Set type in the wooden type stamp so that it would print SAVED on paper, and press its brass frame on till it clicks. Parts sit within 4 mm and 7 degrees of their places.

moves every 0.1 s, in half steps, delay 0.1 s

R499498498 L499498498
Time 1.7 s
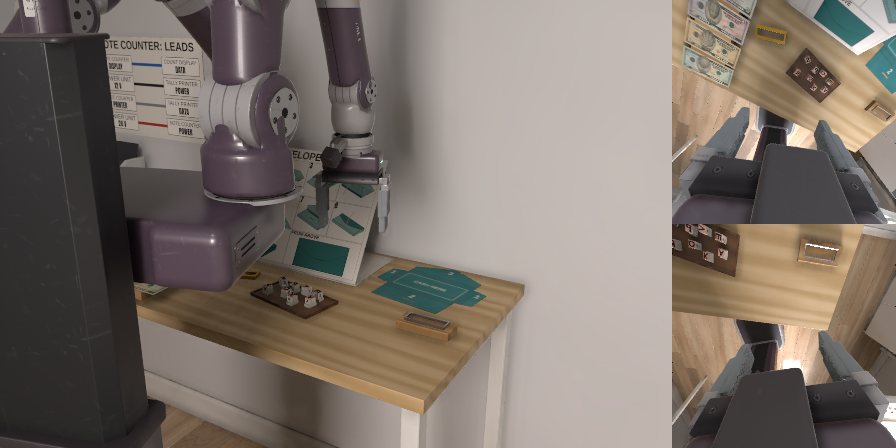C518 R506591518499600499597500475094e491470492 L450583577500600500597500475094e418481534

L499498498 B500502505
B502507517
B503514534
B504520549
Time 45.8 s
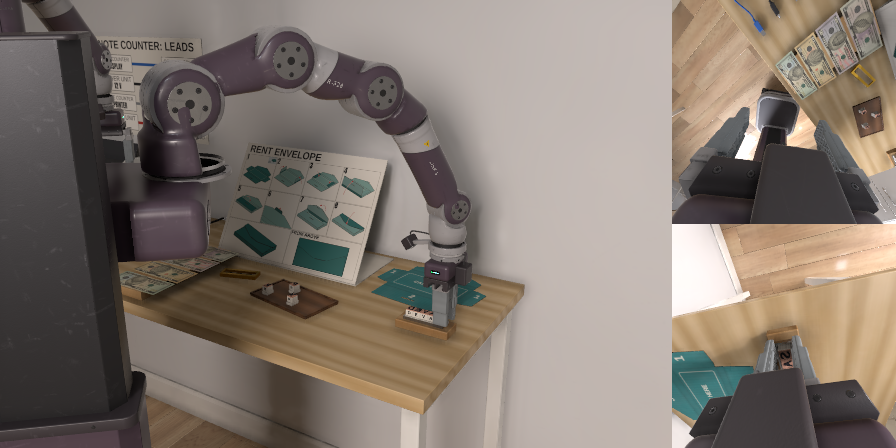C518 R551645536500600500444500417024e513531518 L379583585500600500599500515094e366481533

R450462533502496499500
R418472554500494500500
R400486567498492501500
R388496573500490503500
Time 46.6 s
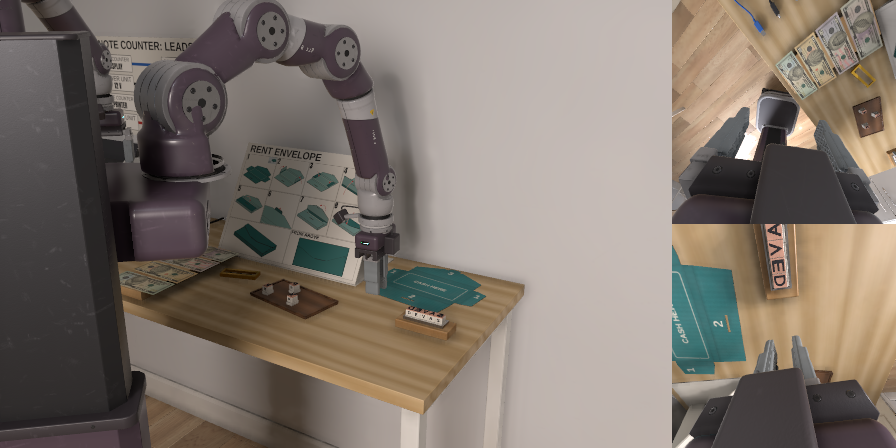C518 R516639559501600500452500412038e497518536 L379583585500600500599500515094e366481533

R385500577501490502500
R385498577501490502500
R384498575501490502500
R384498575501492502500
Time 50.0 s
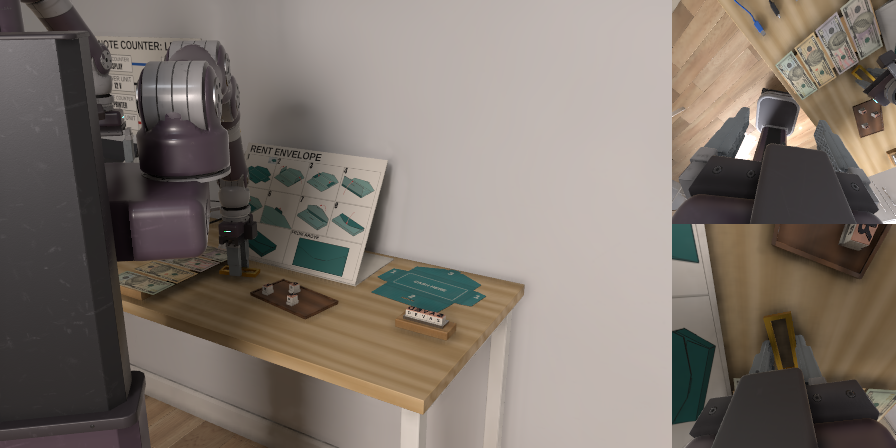C518 R441649609500600500473500404033e443539563 L379583585500600500599500515094e366481533

R559442455500506500500
R585466437500508500500
R600486426497510500500
R606494424497510500500
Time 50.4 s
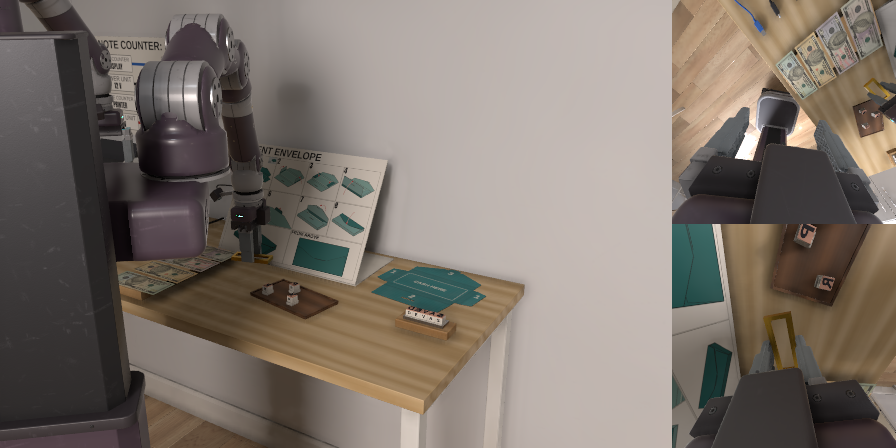C518 R452638602500600501470501405033e450523561 L379583585500600500599500515094e366481533

R606498424499510498500
R606498424499510498500
R606498422499510498500
R606498422499510498500
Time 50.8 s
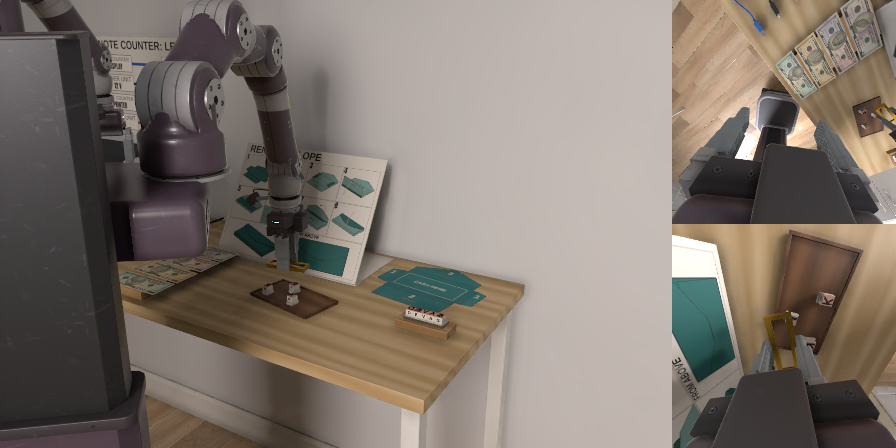C518 R474638587499600501463500407033e466518556 L379583585500600500599500515094e366481533

R605498423499510498500
R607496423499510498500
R605498423499508498500
R605498423499508498500
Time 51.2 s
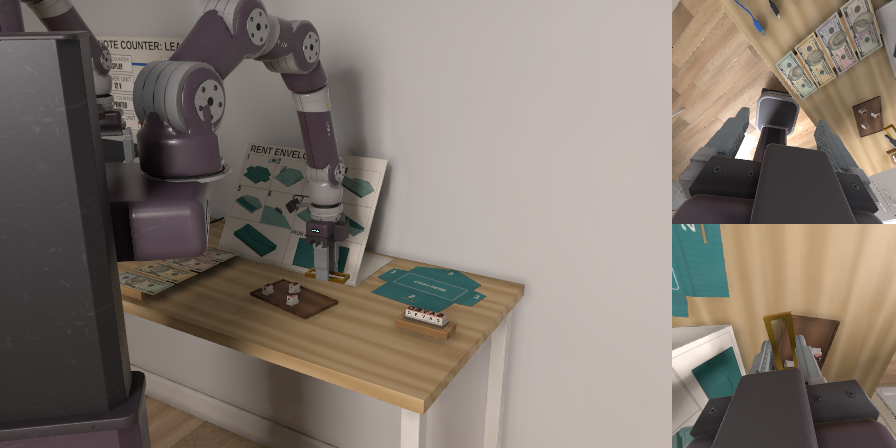C518 R496638572499600501457500410033e482516547 L379583585500600500599500515094e366481533

R606498422499510498500
R606498422498510497500
R606498422498510497500
R604498426499510498500
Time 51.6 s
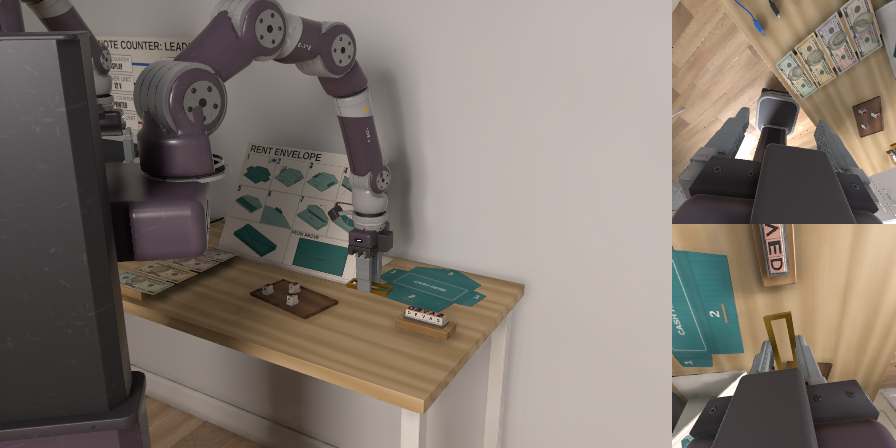C518 R518638557499600501451500413033e497517535 L379583585500600500599500515094e366481533

R598502427499510498500
R586504438499508498500
R557512456
R530516476499502498500
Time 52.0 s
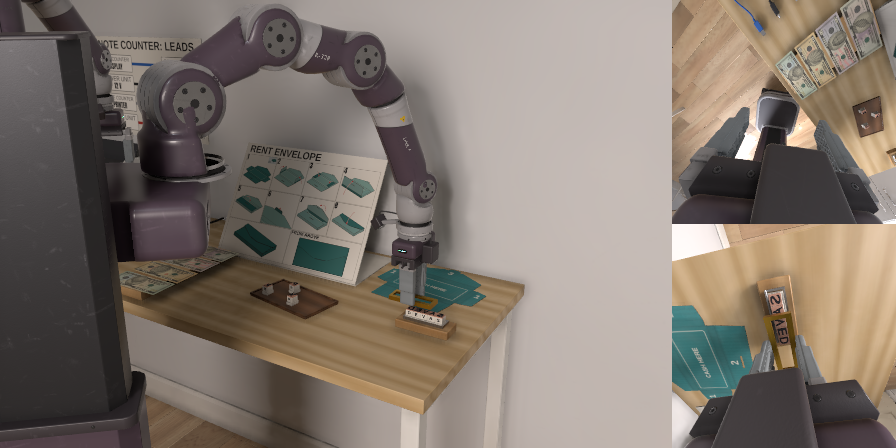C518 R538638544499600500445500416033e508521524 L379583585500600500599500515094e366481533

R510512490
hold
hold
hold
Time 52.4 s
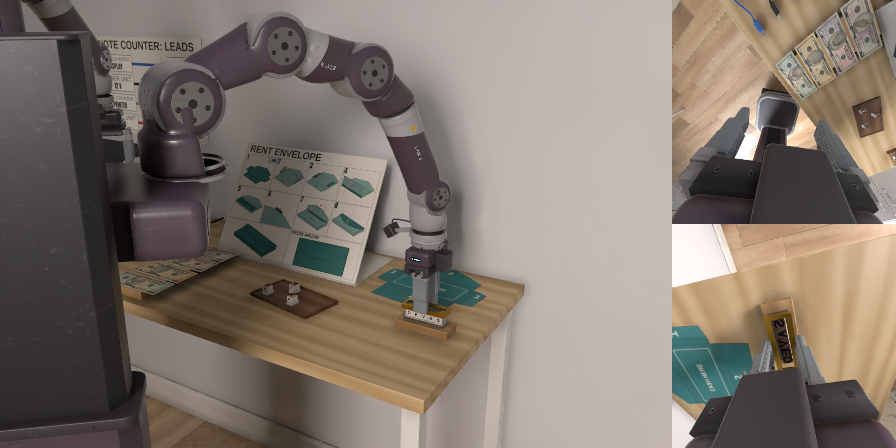C518 R542641541500600500445500417033e510524522 L379583585500600500599500515094e366481533

hold
hold
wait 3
R499502498
R499508498500498500500
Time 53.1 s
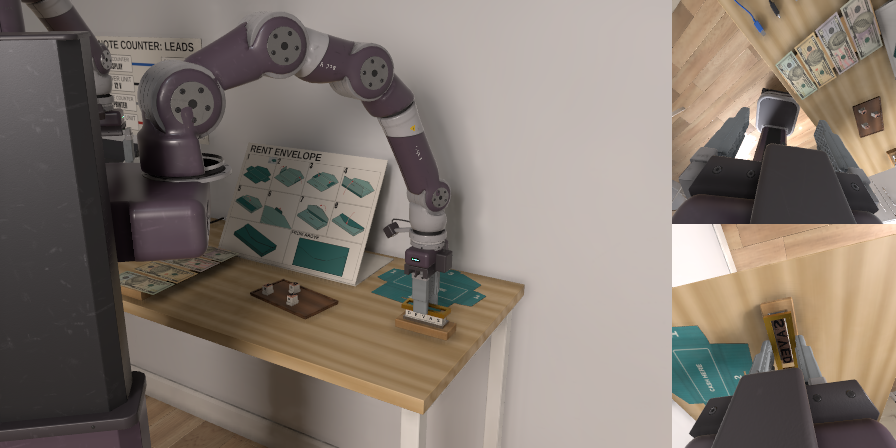C518 R542641541500600500445500417033e510524522 L379583585500600500599500515094e366481533

R499510498
R500508500502498499500
R500506500
R499506498
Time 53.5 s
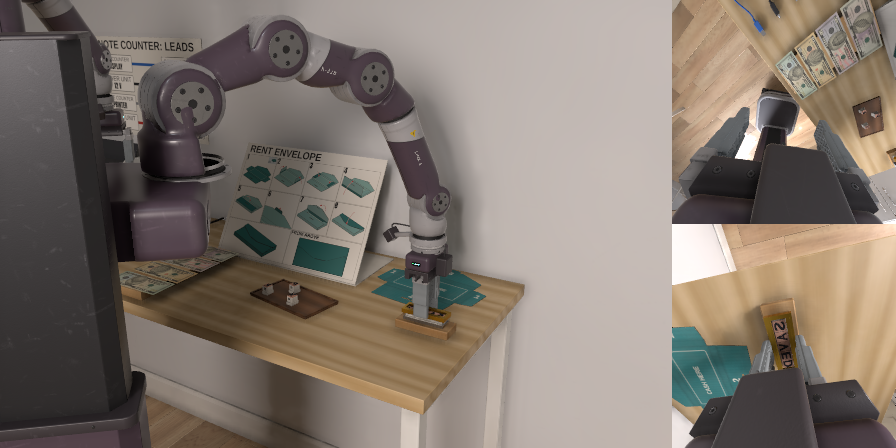C518 R542644541500600500446500416033e510526522 L379583585500600500599500515094e366481533

R498508497
R499508498
R499504498
hold
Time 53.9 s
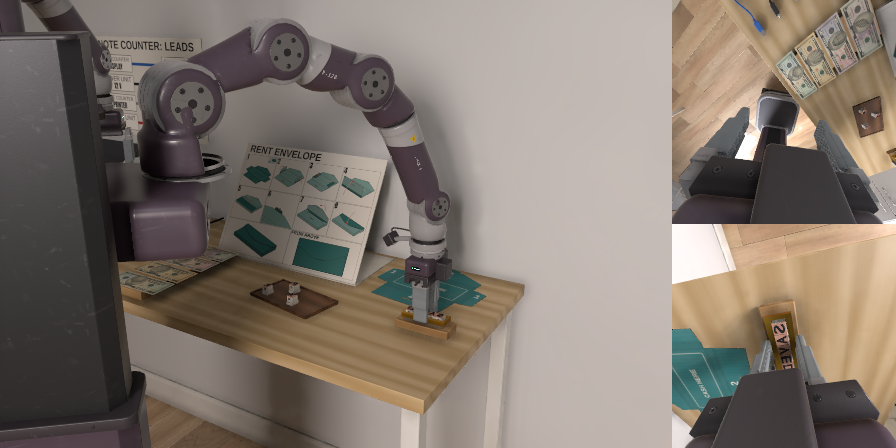C518 R542646541500600500446500416033e510529522 L379583585500600500599500515094e366481533

hold
hold
R499500498
R499506498
R499510498
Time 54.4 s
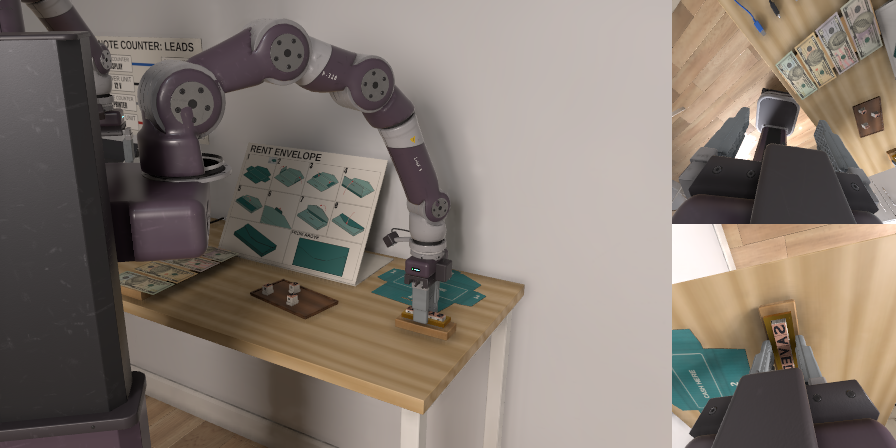C518 R542646541500600500446500416033e510529522 L379583585500600500599500515094e366481533

R499510498
R499514498
R499520498
R499524498
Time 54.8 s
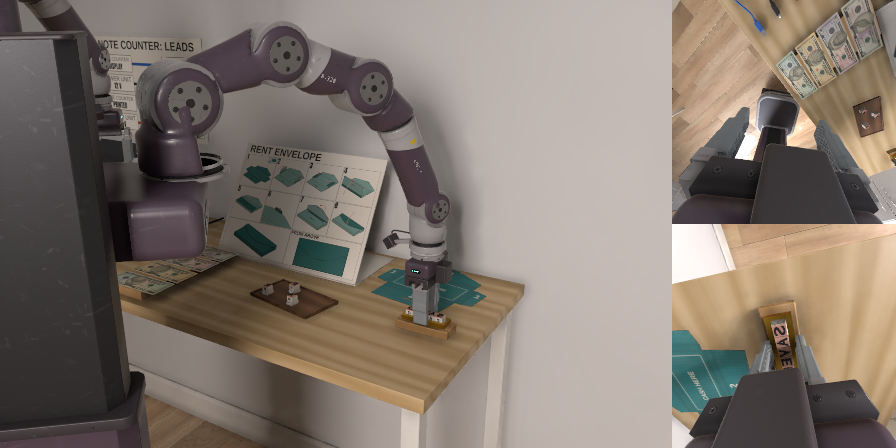C518 R542647541500600500446500416033e510531522 L378583585500600500599500515094e366481533

R499526498
hold
hold
R499516498
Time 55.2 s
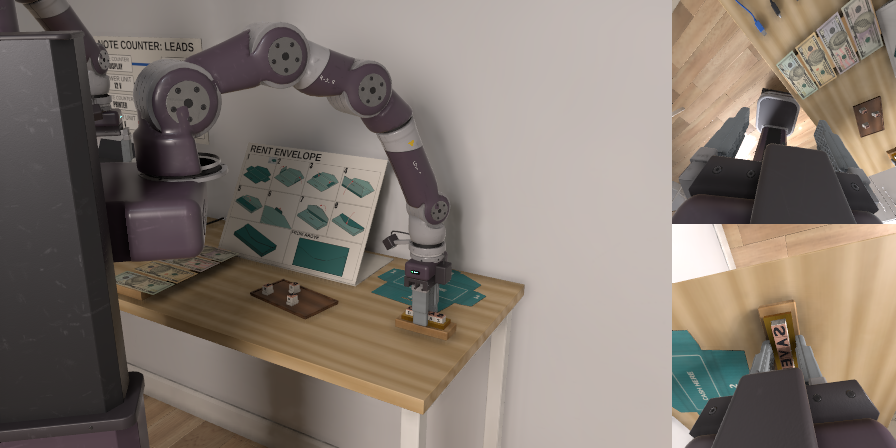C518 R542647541500600500446501416033e510531522 L378583585500600500599500515094e366481533

R498508497
R498502497
R498498497
R499494498
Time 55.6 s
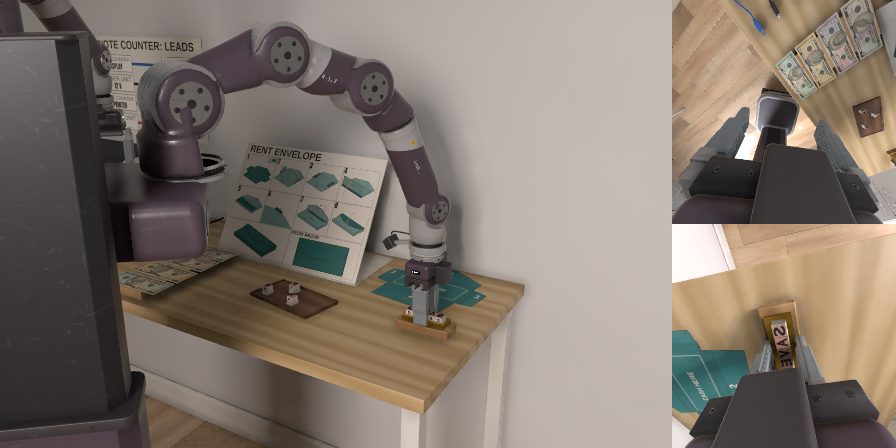C518 R542647541500600500446500416033e510530522 L379584585500600500599500515094e366481533

R499490498
hold
R496492498
hold
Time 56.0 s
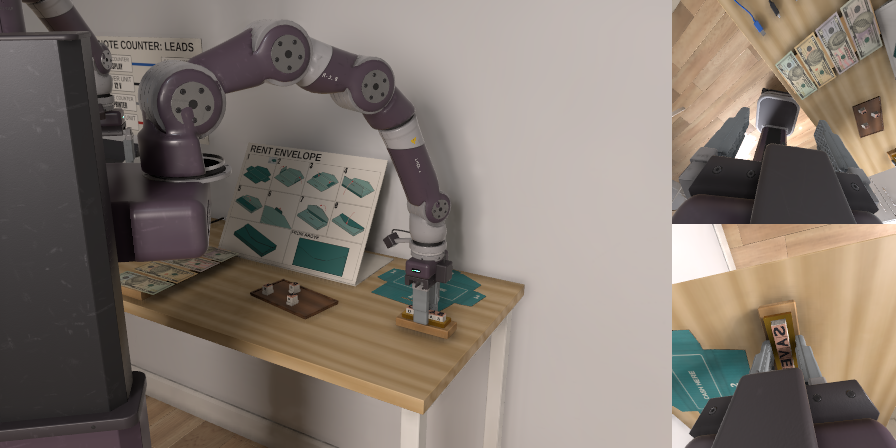C518 R542647541500600500446500416033e510529522 L379583585500600500599500515094e366481533

hold
hold
R500500497
R499504498
hold
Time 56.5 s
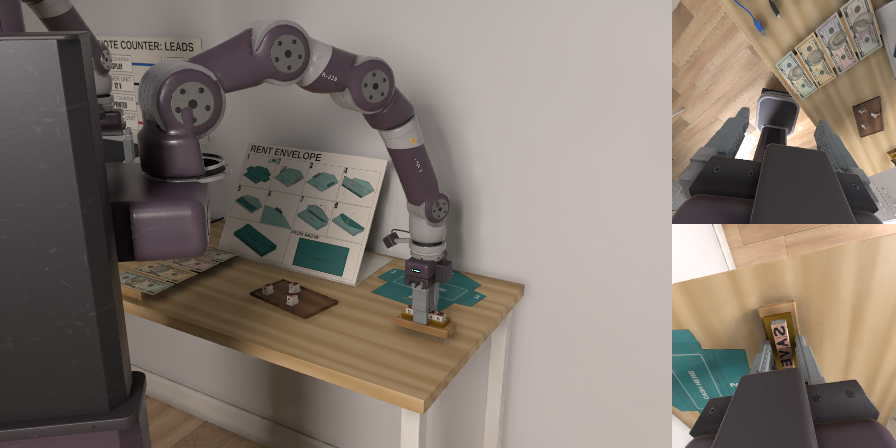C518 R542647541500600500446500416033e510529522 L379583585500600500599500515094e366481533

R499500498500500500510
R498498497500500500507
hold
hold
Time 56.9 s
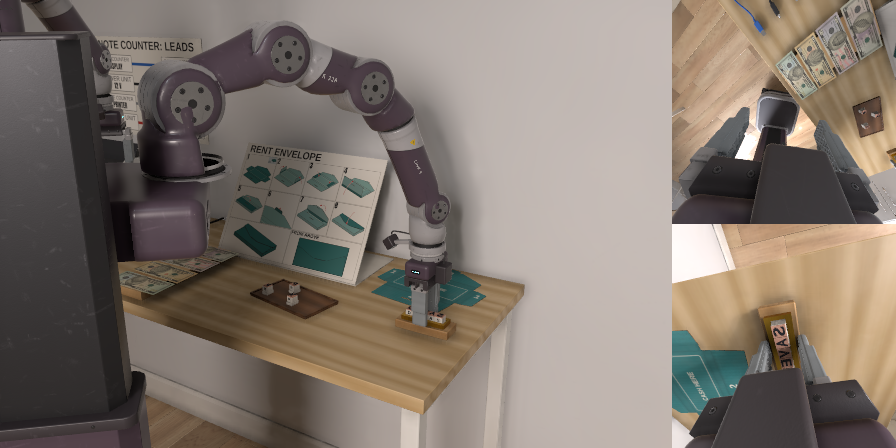C518 R542647541500600500446500416040e510530522 L379583585500600500599500515094e366481533

R499496498500500500530
R499486498
R499472498
R499450498
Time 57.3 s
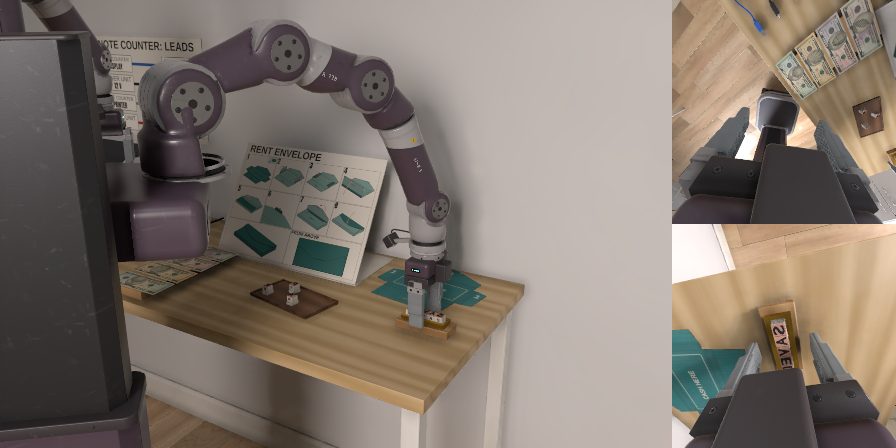C518 R542646541500600500446500416070e510529522 L379583585500600500599500515094e366481533

R499430498
R498418497
R496422498
R498440497
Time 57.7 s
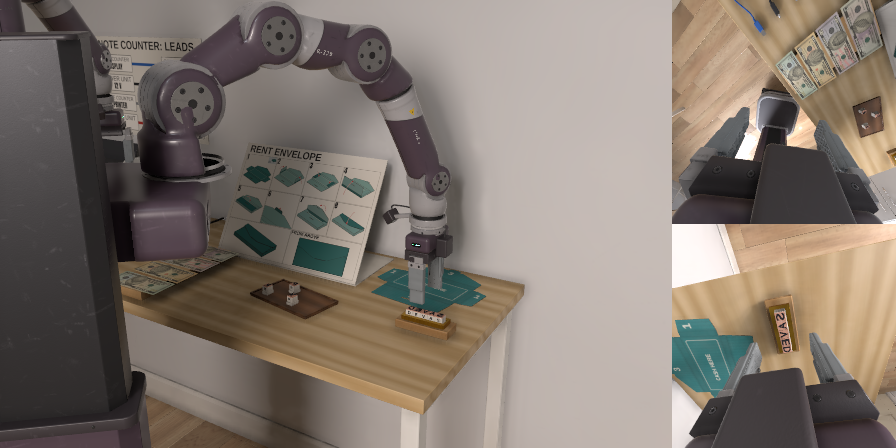C518 R542632541501600500446501416070e509517522 L379583585500600500599500515094e366481533

R499460498
R499480498
hold
R499496498
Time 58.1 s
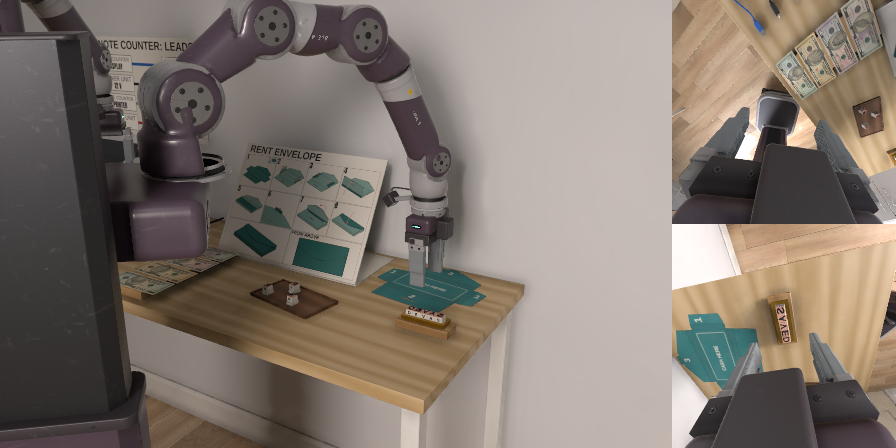C518 R542625541500600500446500416070e507510521 L379583585500600500599500515094e366481533

hold
hold
hold
hold
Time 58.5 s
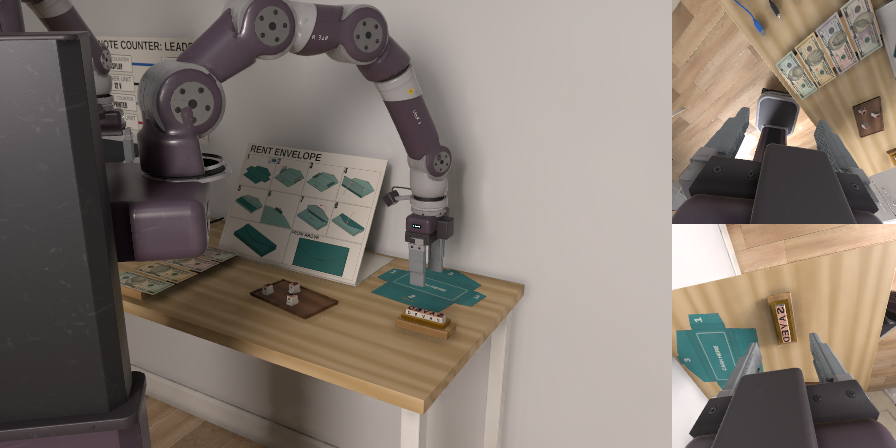C518 R542625541500600500446500416070e507510521 L379583585500600500599500515094e366481533

hold
hold
hold
hold
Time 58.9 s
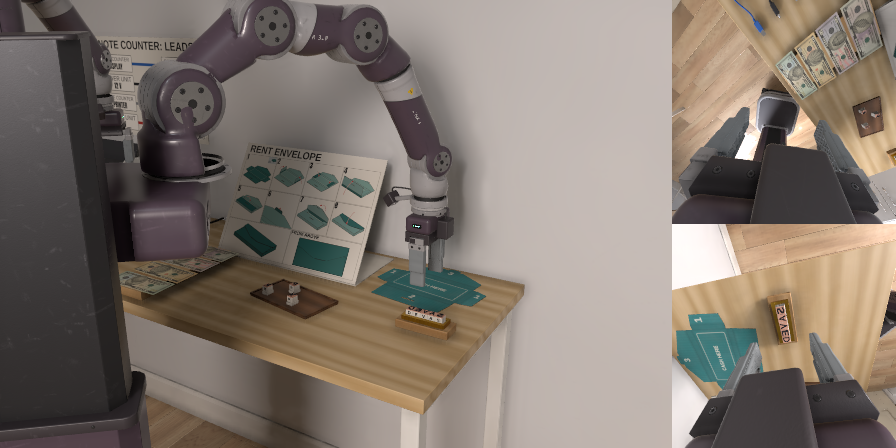C518 R542625541500600500446500416070e507510521 L379583585500600500599500515094e366481533

hold
hold
hold
hold
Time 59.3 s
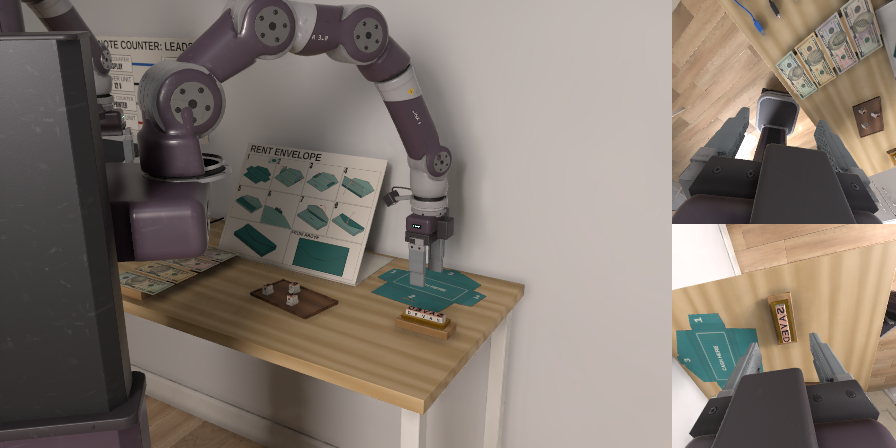C518 R542625541500600500446500416070e507510521 L379583585500600500599500515094e366481533

done
